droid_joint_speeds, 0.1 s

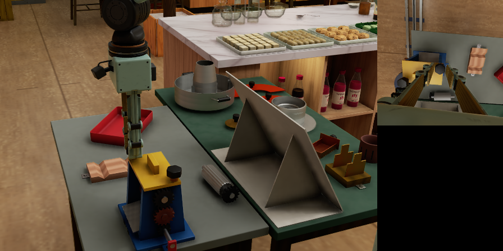R joints 40 35 109 0 36 143, 578 -466 205, 0 0 -100, -5 -100 0, 42. Torso joints 160. Base. Camera 811 558 756, -31 -85 -43, -94 34 1

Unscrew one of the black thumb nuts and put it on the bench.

[0.00, 0.00, 0.00, 0.00, 0.00, 0.00, 0.76, 0.000, 0.000, 0.000, 0.00]
